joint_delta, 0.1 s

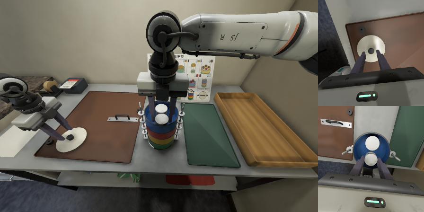R joints 109 16 -92 99 -72 90 -94, 393 -11 199, 0 0 -100, -6 -100 0, 49. L joints 110 78 -118 103 -87 81 -69, 409 434 68, 0 -1 -100, 100 -5 0, 42. Torso joints 380. Base. Head 0 45. Camera 151 0 501, 71 0 -71, 0 -100 0

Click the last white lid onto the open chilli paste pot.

R493502495506492492503492 L500499500500500500500500 B500500500
